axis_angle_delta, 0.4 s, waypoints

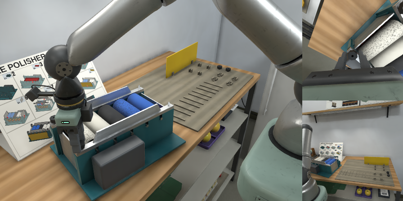R 497 376 973, 0 0 -100, 62 -78 0, 33. Base. Camera 36 661 1408, 53 -68 -52, -79 -61 0

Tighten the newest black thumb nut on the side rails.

position: 0.0 0.0 0.0; rotation: 0.00 0.00 1.00 51.3
base: 0.0 0.0 0.0
